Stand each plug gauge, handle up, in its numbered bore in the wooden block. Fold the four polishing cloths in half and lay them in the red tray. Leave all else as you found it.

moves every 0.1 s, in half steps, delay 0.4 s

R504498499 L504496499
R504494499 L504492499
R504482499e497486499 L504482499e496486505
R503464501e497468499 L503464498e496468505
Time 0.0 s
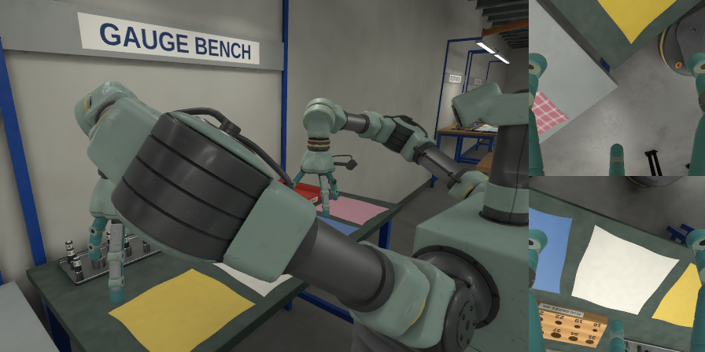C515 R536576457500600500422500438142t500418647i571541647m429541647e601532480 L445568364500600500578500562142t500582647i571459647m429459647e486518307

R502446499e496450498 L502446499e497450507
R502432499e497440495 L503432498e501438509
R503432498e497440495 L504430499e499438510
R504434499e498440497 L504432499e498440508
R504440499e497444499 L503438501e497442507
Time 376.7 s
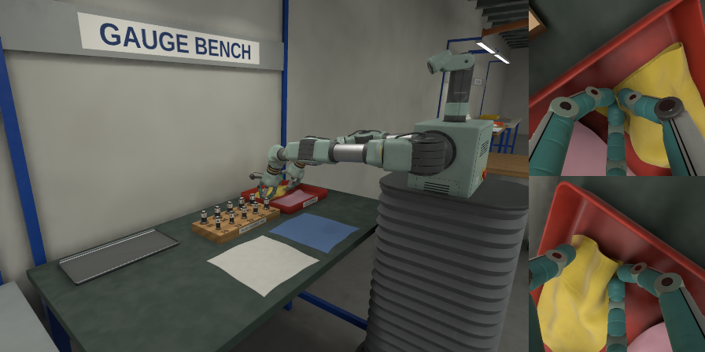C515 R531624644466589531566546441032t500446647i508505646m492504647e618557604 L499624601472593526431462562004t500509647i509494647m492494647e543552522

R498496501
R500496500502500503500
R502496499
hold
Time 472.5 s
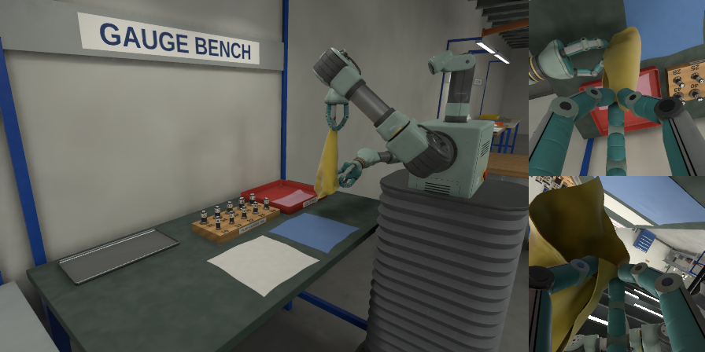C515 R579592564436526428575500433016t500471646i509505647m491505647e684576630 L570535561500600500455500411004t500509647i509494647m492494647e551484494

Rt500507503
Rt500508503
Rt500510501
Rt500515497
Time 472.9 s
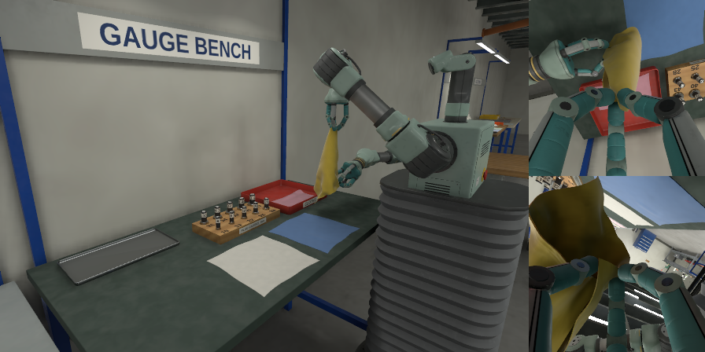C515 R579592564436526428574500433016t500471646i509505647m491505647e683576630 L570535561500600500455500411004t500509647i509494647m492494647e551484494

Rt500516496
hold
hold
Rt500505498
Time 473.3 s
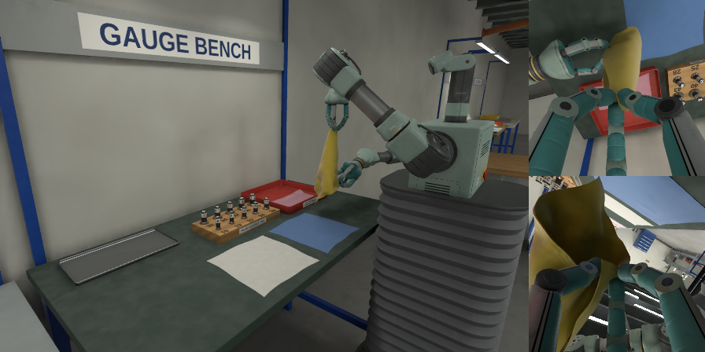C515 R579592564436526428574500433012t500478649i509505647m491505647e683576630 L570535561500600500455500411004t500509647i509494647m492494647e551484494

hold
hold
hold
hold
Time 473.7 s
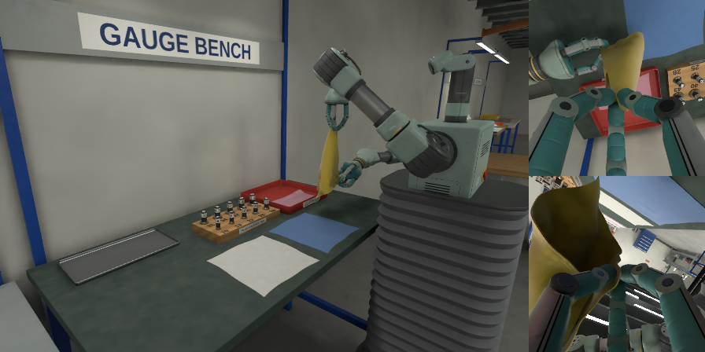C515 R579592564436526428574500433004t500491647i508506647m492506647e683576630 L570535561500600500455500411004t500509647i509494647m492494647e551484494

hold
hold
hold
hold
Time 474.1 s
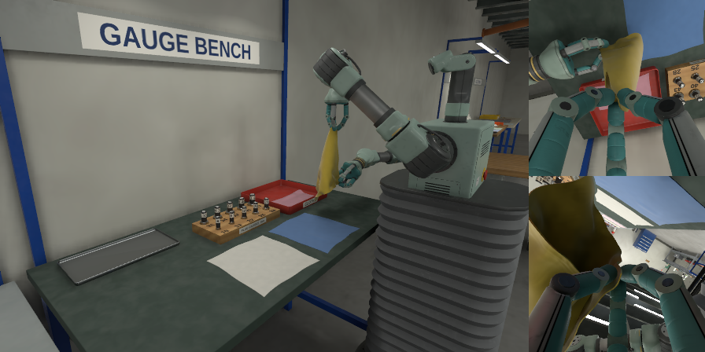C515 R579592564436526428574500433003t500492647i508506647m492506647e683576630 L570535561500600500455500411004t500509647i509494647m492494647e551484494

hold
hold
hold
hold
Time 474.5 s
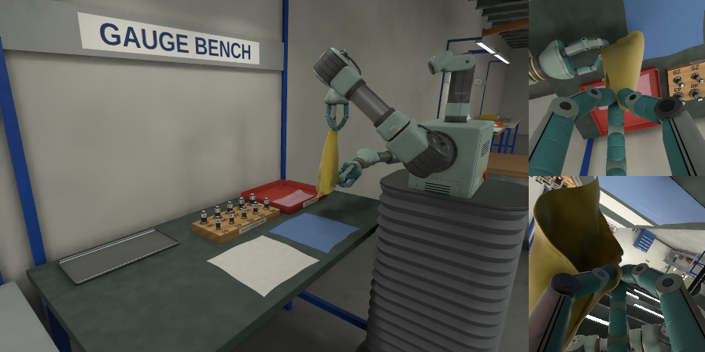C515 R579592564436526428574500433003t500492647i508506647m492506647e683576630 L570535561500600500455500411004t500509647i509494647m492494647e551484494

hold
R503498498
R504498499502500499500 L502500496
R508496502503500498500
